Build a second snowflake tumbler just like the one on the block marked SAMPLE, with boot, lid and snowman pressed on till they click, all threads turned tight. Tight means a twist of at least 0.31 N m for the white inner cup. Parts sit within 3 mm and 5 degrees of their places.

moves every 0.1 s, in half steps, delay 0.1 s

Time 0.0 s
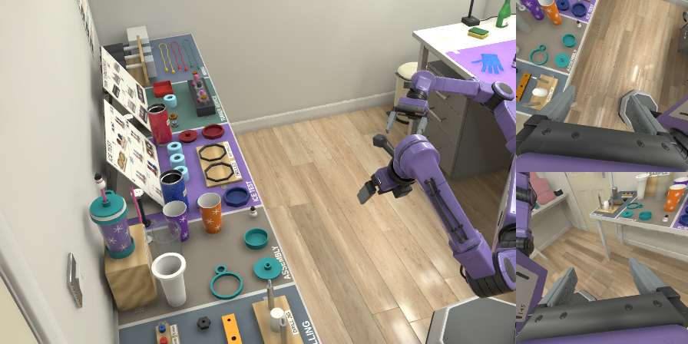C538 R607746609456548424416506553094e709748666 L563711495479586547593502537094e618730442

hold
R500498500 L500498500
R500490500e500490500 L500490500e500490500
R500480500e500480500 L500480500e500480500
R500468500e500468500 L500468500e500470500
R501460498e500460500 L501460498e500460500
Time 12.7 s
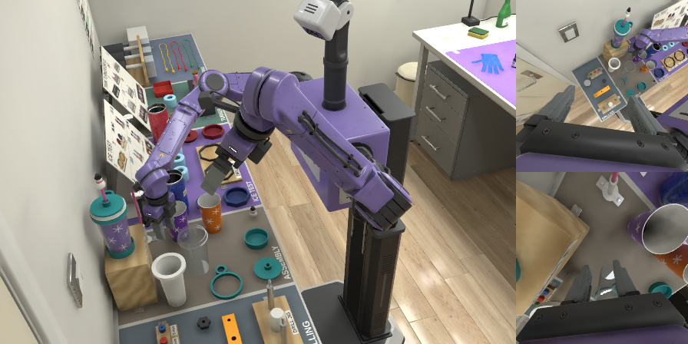C538 R414769528500600500544500590049e453684595 L473645439454586521545502589094e550664436

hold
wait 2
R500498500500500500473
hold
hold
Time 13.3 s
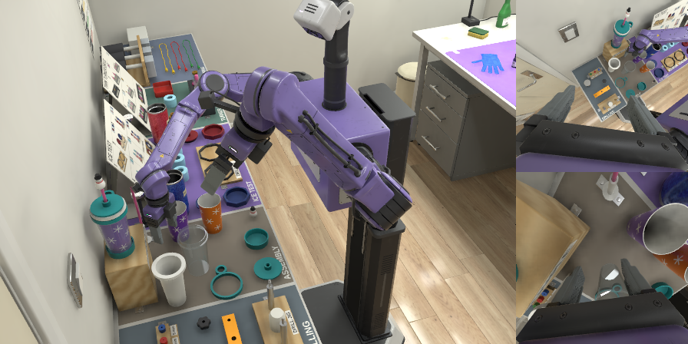C538 R413769528500600500544500590063e453685595 L474645439454586521545502589094e550664436

hold
R500490500
R502470501
R503440500
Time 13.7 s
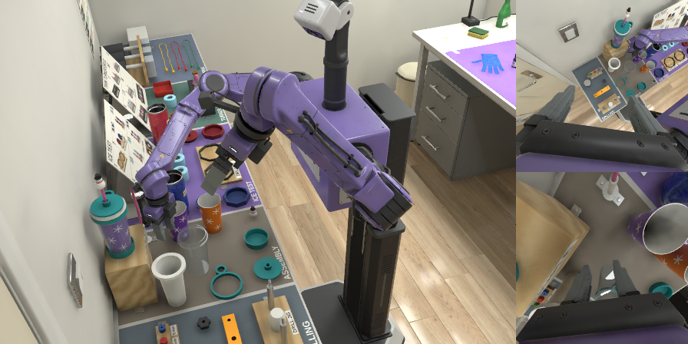C538 R413769527500600500544500590040e454685595 L474645439454586521545502589094e550664436

R510412498
R532418490e518444507
R566452477e517452501
R589492468e515468494
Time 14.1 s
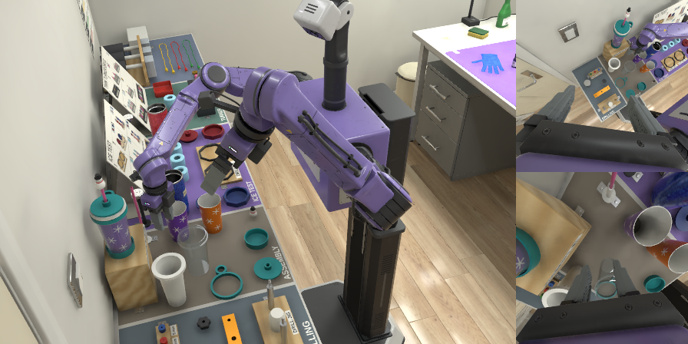C538 R415756527500600500544500590040e455677597 L473645439454586521545502589094e550664436

R591514467e511484491
R572518474e509490489
R551516483
R532512490
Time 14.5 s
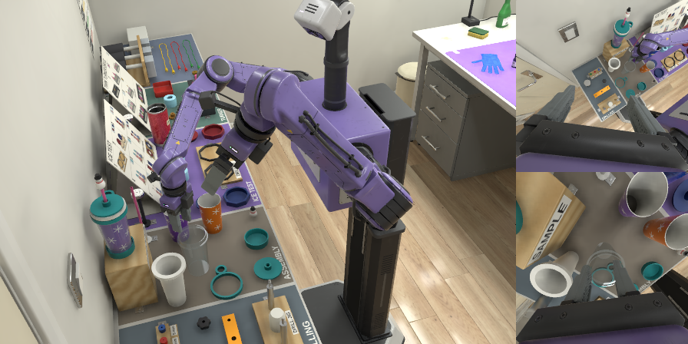C538 R430756522500600501544500590040e458673595 L474645439454586522545502589094e550664436

R519510495
R508506496
R504506498
hold
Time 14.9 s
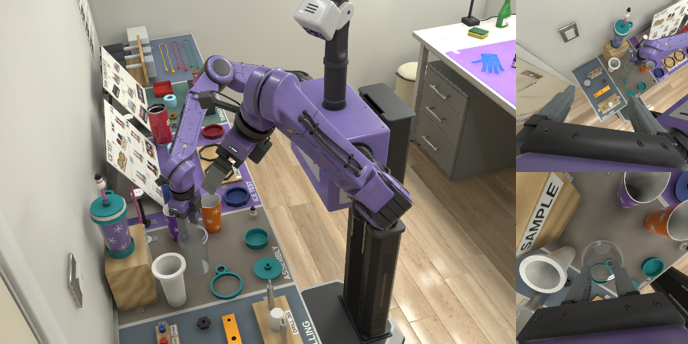C538 R434758520500600500544500590040e458673594 L474645439454586521545502589094e550664436

hold
hold
R502520501
R502540501
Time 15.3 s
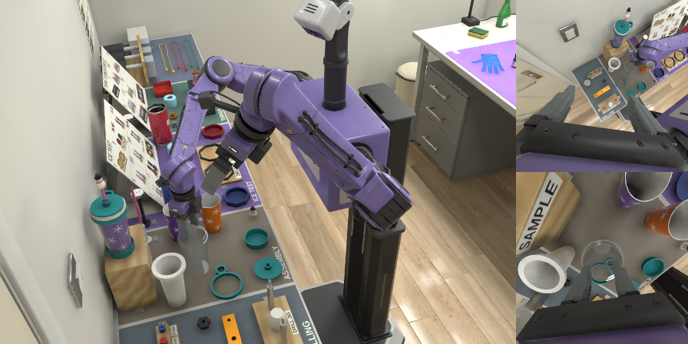C538 R434759520500600500544500590040e458673594 L474645439454586521545502589094e550664436

R503556503
R500552500
R500540503
R500526500499500502527
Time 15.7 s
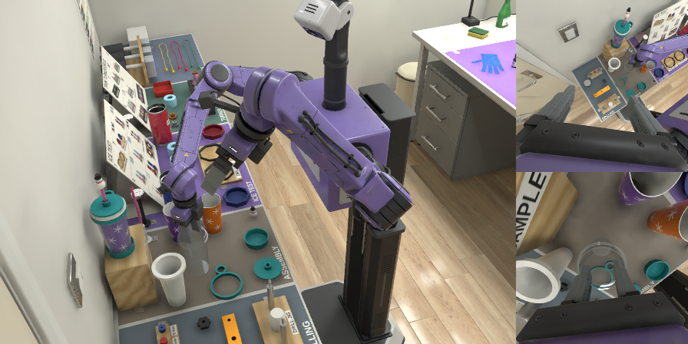C538 R435766520500600501544499590040e457677593 L474645439454586521545502589094e550664436

hold
hold
hold
hold
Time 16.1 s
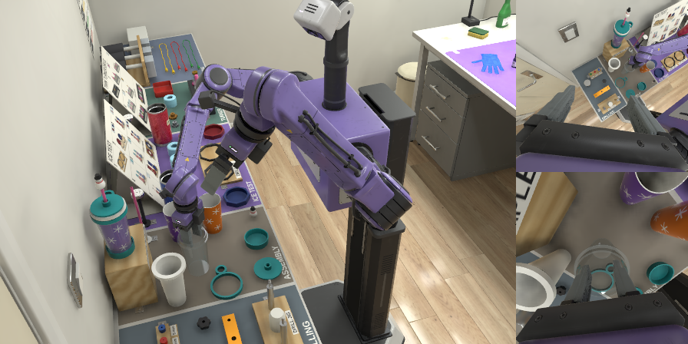C538 R435770520500600500544500590040e456679593 L474645439454586521545502589094e550664436

hold
hold
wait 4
R502476501500488500500
R505454504500474500500
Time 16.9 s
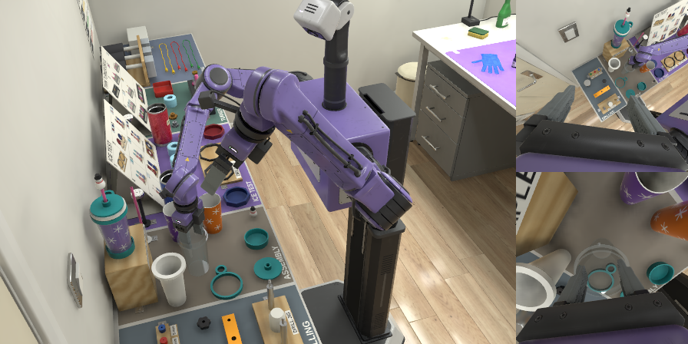C538 R435770520500600500544500590055e456678593 L474645439454586521545502589094e550664436

R514430509500456500500
R529428519500444500500
R551442530500436500500
R570462541500434500500
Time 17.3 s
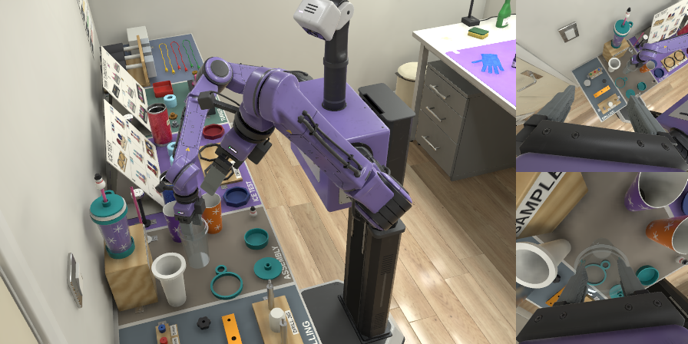C538 R437760521500600500523500597055e457673596 L473645439454586522545502589094e550664436

R587484549501432498500
R594494556501432498500
R599500560501432498500e510470547
R600500558501432498500
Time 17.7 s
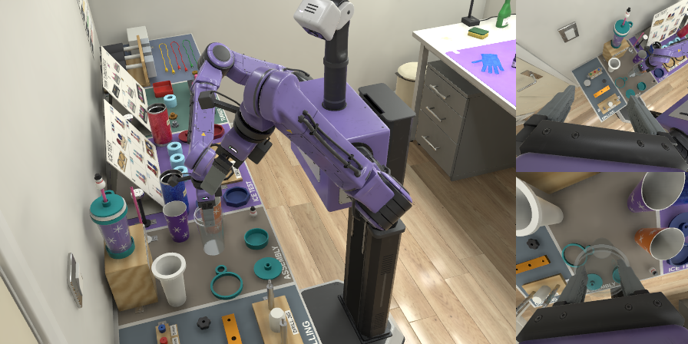C538 R451755529500600500482500598055e458666606 L474645439454586522545502589094e550664436

R600502558501432498500
R600502558501434498500
R593502554501438498500
R582504548501444498500
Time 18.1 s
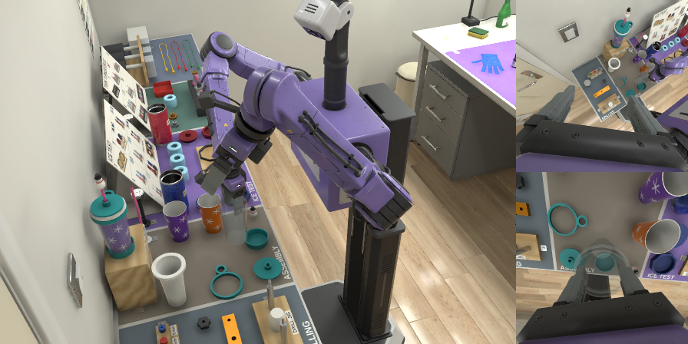C538 R468756539500600500444500583055e460662613 L474645439454586522545502589094e550664436

R560510535501456498500
R537518521501468498500
R516518509500482500500
R505516504500490500500
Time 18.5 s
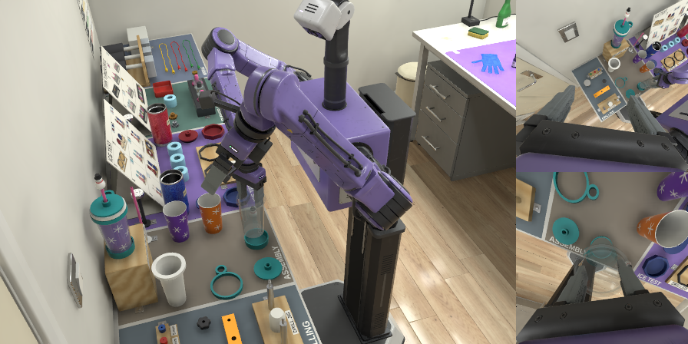C538 R480757546500600500422500563055e461660616 L474645439454586521545502589094e550664436

R500510500
R500506500501498498500
hold
hold
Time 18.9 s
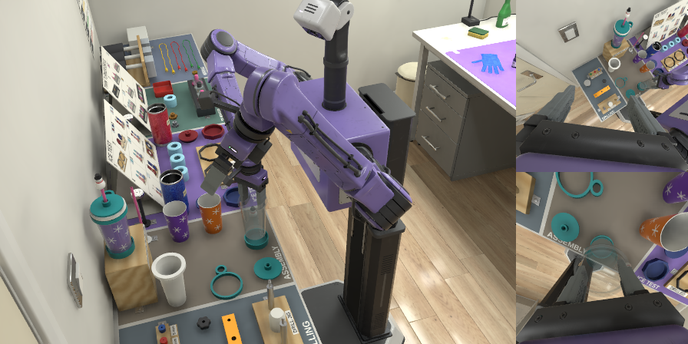C538 R480759546500600500419500559055e460661615 L473645439454586521545502589094e550664436

hold
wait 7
R500510503
R500522503497500500500
R502530504
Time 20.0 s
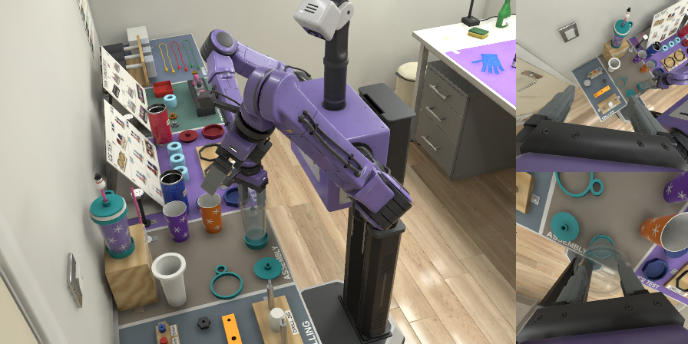C538 R480760546500600501419500559055e460661615 L474645439454586521545502589094e550664436

R502528501
R502528501
R500528500
R500528500
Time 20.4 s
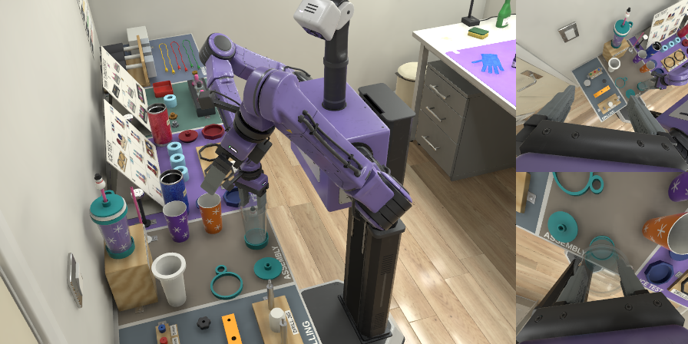C538 R480765547500600499419500559055e459664614 L473645439454586521545502589094e550664436

R500524500e499506483
R500522500
R500518500
R500512500
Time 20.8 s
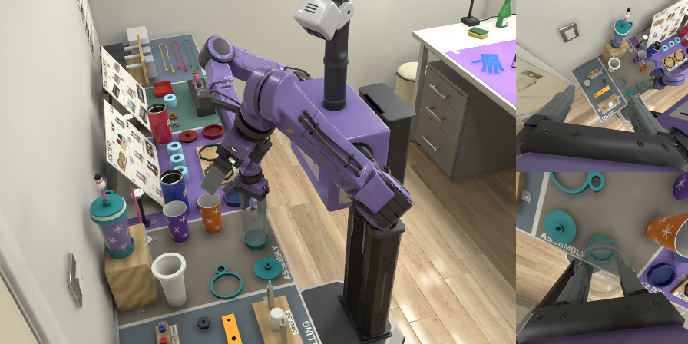C538 R481769547500600500419500559055e458665611 L474644439454586521545502589094e550664436

R499504502
R499498502
R499494502
hold
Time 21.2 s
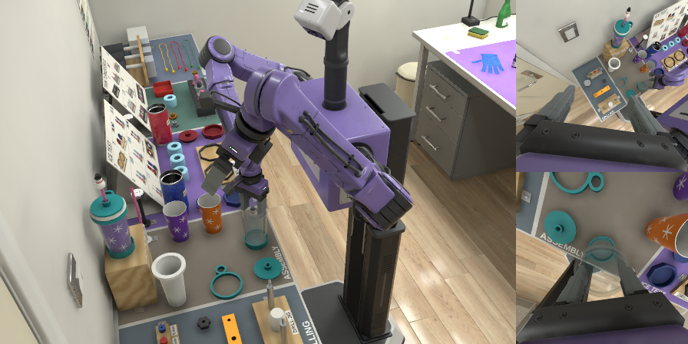C538 R480769547500600500419500559055e458665612 L474645439454586522545502589094e550664436

hold
hold
hold
R500498500
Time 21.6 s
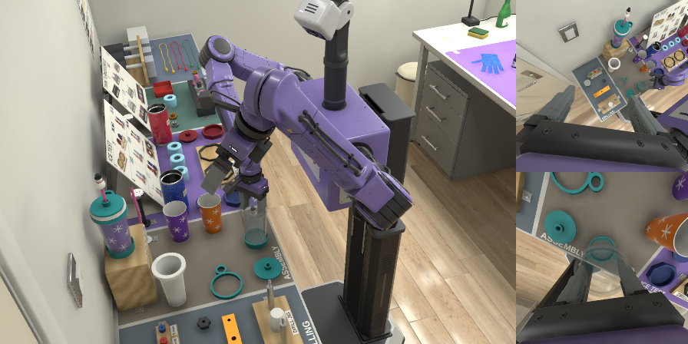C538 R480768547500600499419500559055e459665612 L474645439454586521545502589094e550664436

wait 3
R502498501
hold
hold
R500498500
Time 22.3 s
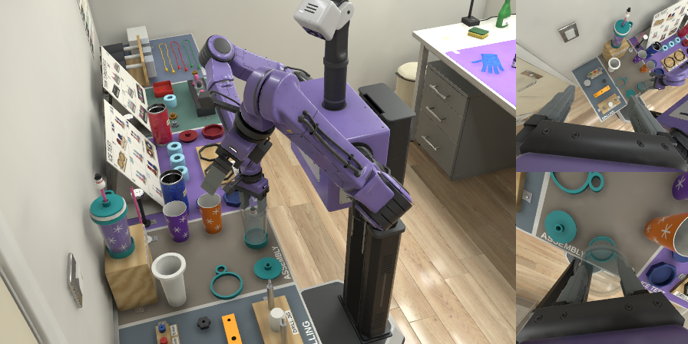C538 R481768547500600500419500559055e459664612 L474645439454586521545502589094e550664436

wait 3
R500474500500498500500
R497448500
R480414496500494500500
R457404490500492500500
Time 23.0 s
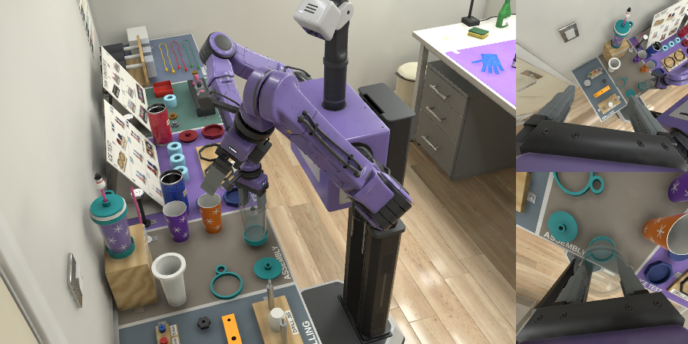C538 R480762547500600499419500558055e459663614 L473645439454586522545502589094e550664436

R421420478500492500500
R394452471500492500500
R374482467500492500500
R366494466500492500500
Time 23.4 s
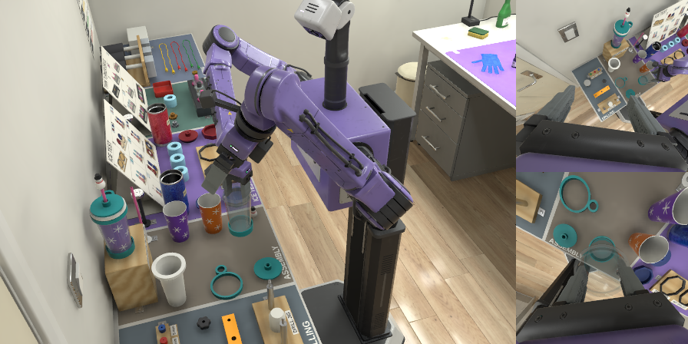C538 R466750543500600500416500554055e461660620 L474644439454586521545502589094e550664436

R365498465502492501500
R366498466502492501500
R368498467500492503500
R368500467499492502500
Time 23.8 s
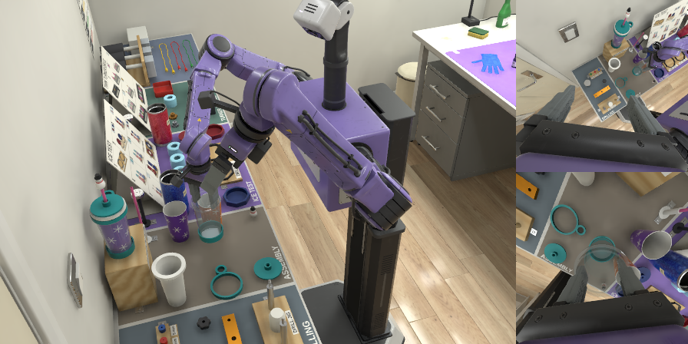C538 R443749537501600501413500550055e458665615 L473645439454586521545502589094e550664436

R375510468499492502500
R390522473499492502500
R423536483500494503500
R458540491500496503500
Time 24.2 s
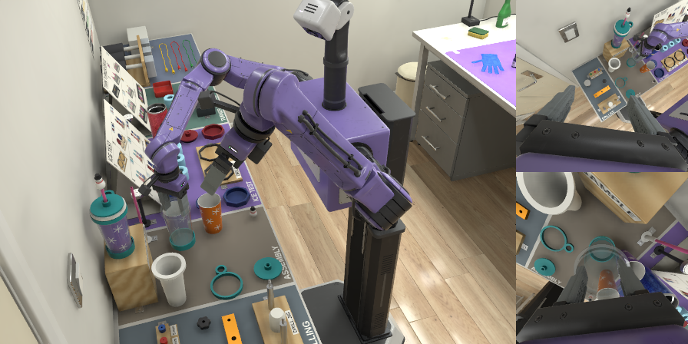C538 R422751532501600500411501546055e455672606 L473645439454586521545502589094e550664436

R485534496
R497524497499498502500
R500512500
R500506500
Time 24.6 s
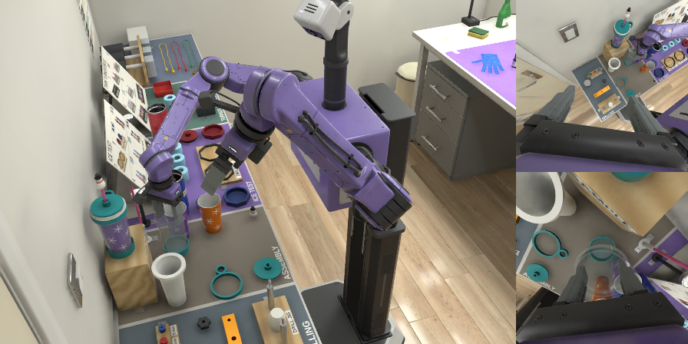C538 R418757531500600501410500544055e454677602 L474645439454586521545502589094e550664436

R500502500
hold
R502500501
hold
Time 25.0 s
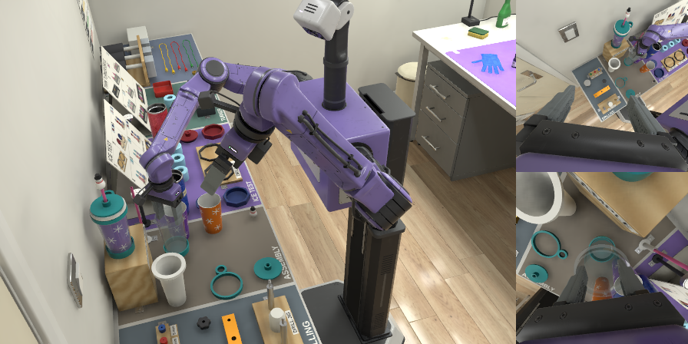C538 R418758531500600500410500544055e454678603 L473645439454586521545502589094e550664436

hold
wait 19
R499516502e501502496
R499534502
R499548502
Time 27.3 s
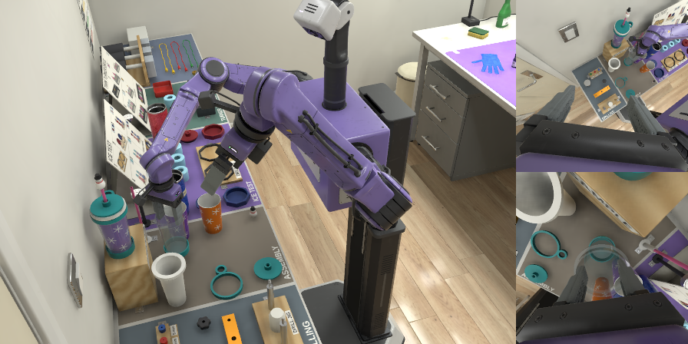C538 R418759531500600500410500544055e454678603 L474645439454586521545502589094e550664436

R500544500
R499534502
R502522501
R502510501
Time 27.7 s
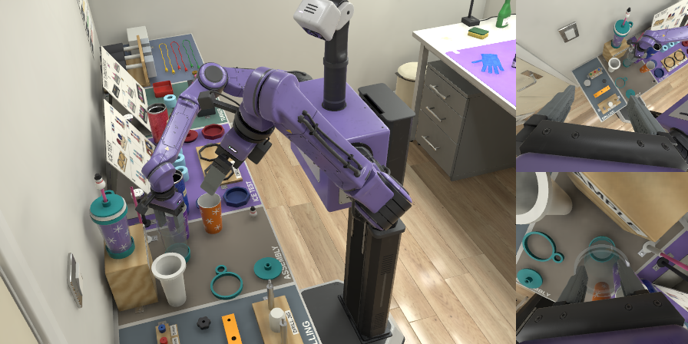C538 R418767531500600500410500544055e453681601 L473645439454586521545502589094e550664436

hold
hold
hold
R500498500500500500481
hold
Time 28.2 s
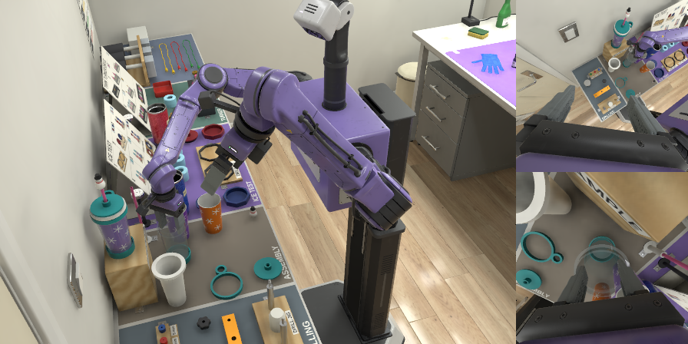C538 R418768531500600500410500544055e453682601 L473645439454586521545502589094e550664436

hold
hold
hold
R500486500500498500500
R500462500500494500500
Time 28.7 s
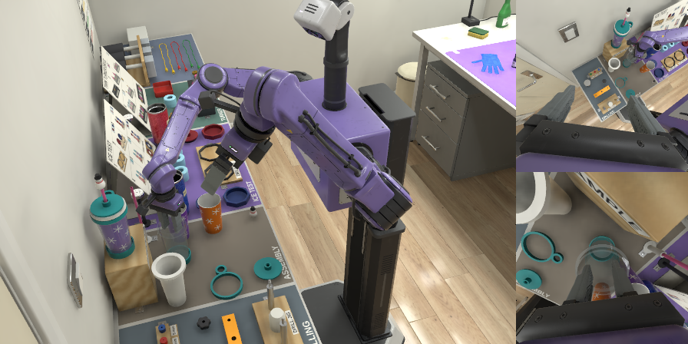C538 R418767531500600500410500544036e453682601 L474645439454586521545502589094e550664436

R498434512499488502500
R498414530500482500500
R495432561500474500500
R492472593501470498500
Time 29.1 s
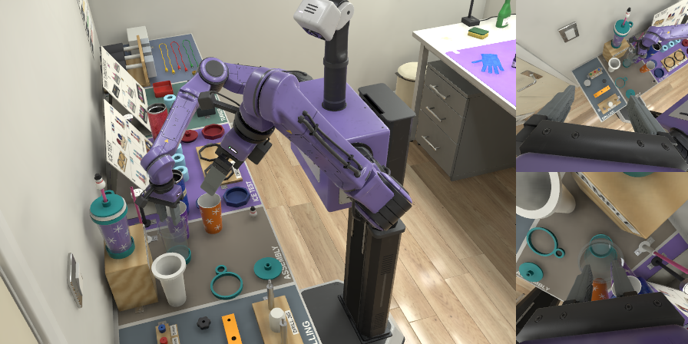C538 R418758533499600500408500539036e454677604 L473645439454586522545502589094e550664436

R491518613501468498500
R490538614501470498484
R494546589501474498500
R496544554500480500500
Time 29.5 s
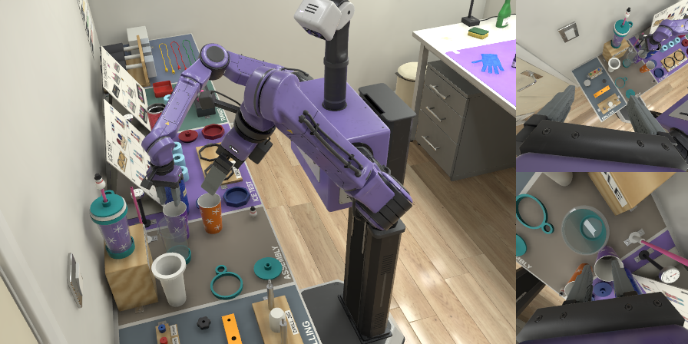C538 R416757550500600500402500521031e454673620 L474645439454586522545502589094e550664436

R499536523500488500500
R500526506500494500500
R500516500
hold
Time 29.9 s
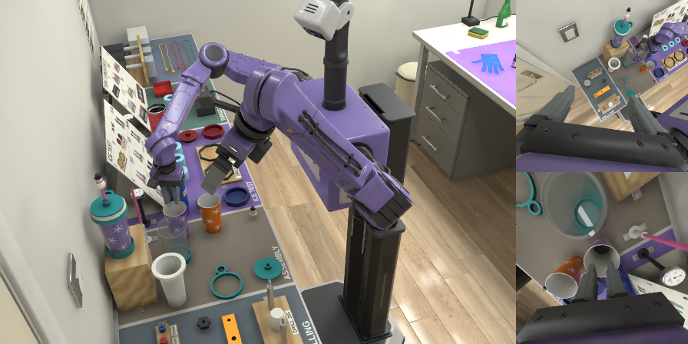C538 R416764557500600500401500511020e453676625 L474645439454586521545502589094e550664436

R499504502
hold
hold
hold
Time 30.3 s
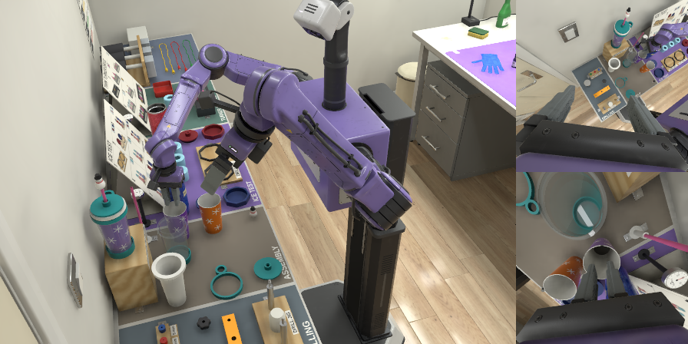C538 R416765557500600500401500511020e453677625 L474645439454586521545502589094e550664436

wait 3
R500500500
hold
hold
R500518500500498500500
R502538501
R502562501
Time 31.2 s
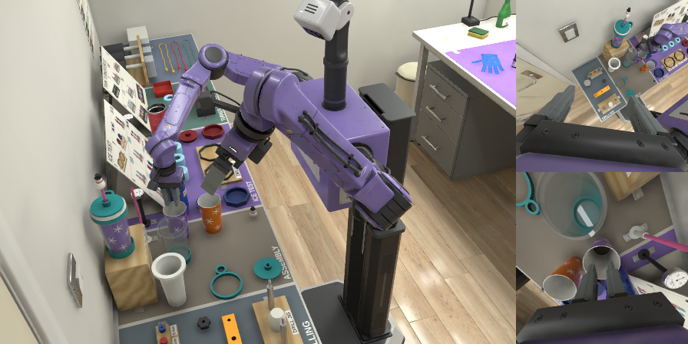C538 R416765557500600500401500511020e453677625 L474645439454586521545502589094e550664436

R502570501
R500566500
R500552500e493520486
R500534500e496512489
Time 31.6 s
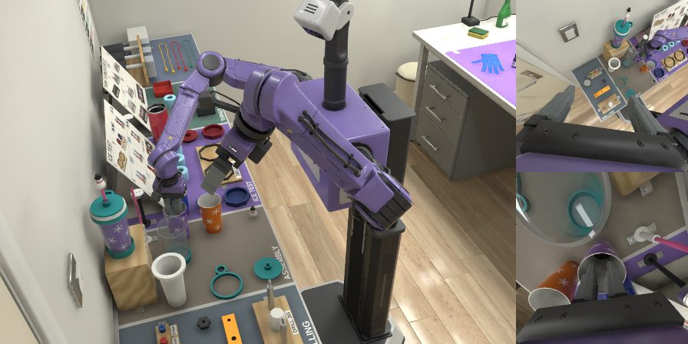C538 R416777557500600500401500510020e451683623 L473645439454586521545502589094e550664436

R502522501500500500532
hold
R500502500
hold
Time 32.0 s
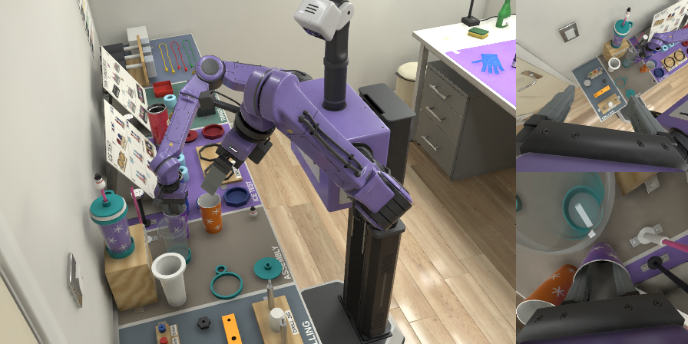C538 R416781557500600500401500510040e450684621 L474645439454586521545502589094e550664436

hold
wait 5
R500478500500502500500
R500452500500506500500
R500416500500510500500
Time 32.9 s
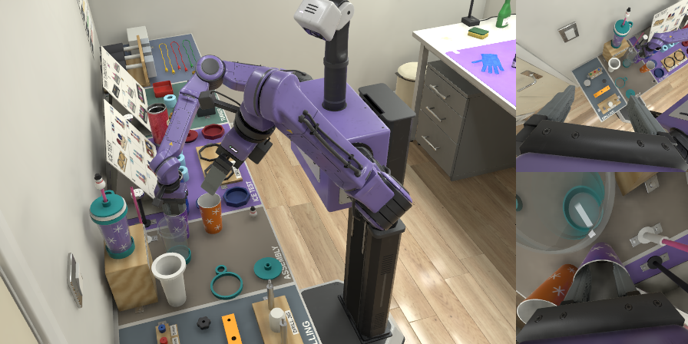C538 R416780557500600500401500511041e450684621 L473645439454586521545502589094e550664436

R503396500500514500500
R500380500500516500500
R500374500500516500500
R500372497501516498500
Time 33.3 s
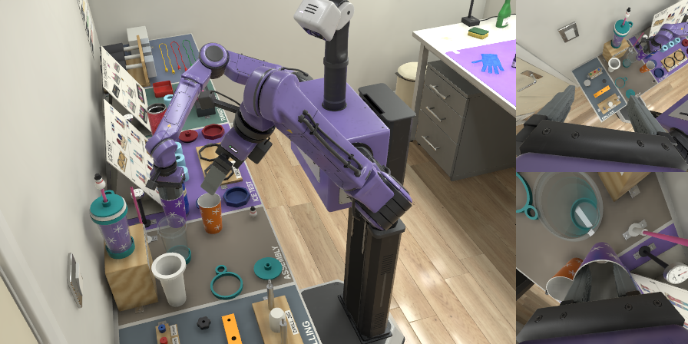C538 R416762557499600500402499519041e453676625 L474645439454586521545502589094e549664436

R501374493501516498500
R501378480501518498500
R504390461500520500500
R507426430500520500500
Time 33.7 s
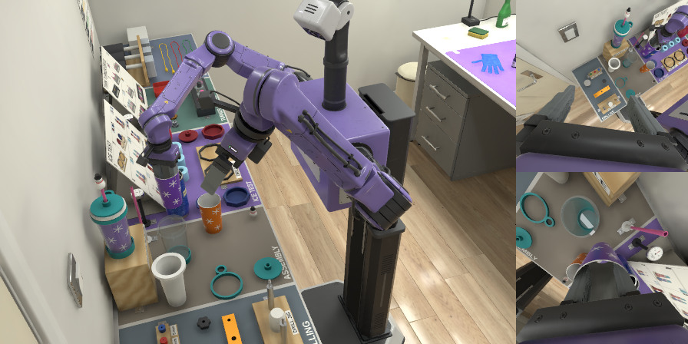C538 R416740555500600500404500529041e458666626 L473645439454586521545502589094e550664436

R508468400500518500500
R509502390501516498500
R508512397500514500500
R505518429500510500500
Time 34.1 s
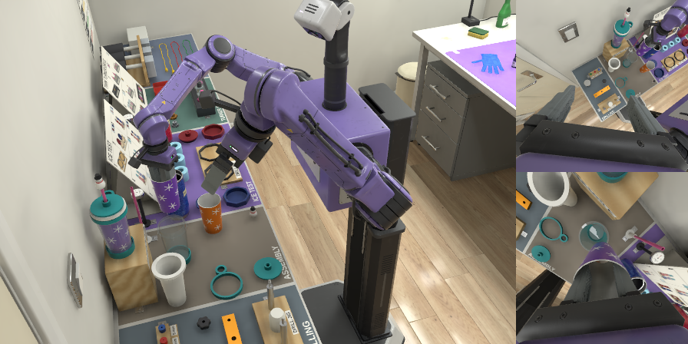C538 R417733539500600501408500540041e459665613 L474645439454586521545502589094e550664436

R505522460499508502500
R502522486
R501516496
R498510499
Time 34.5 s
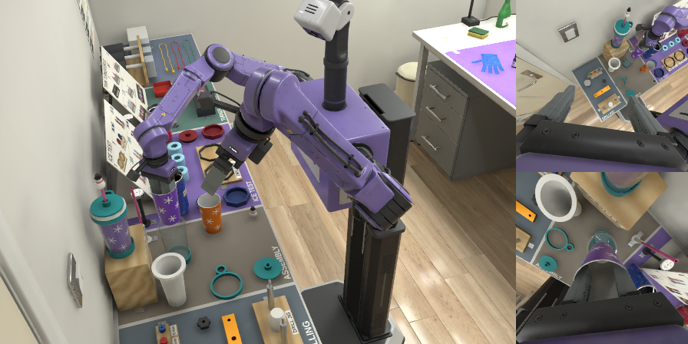C538 R418737531500600501410500544041e458668604 L474645439454586521545502589094e550664436

R500506500
R500504500
hold
hold
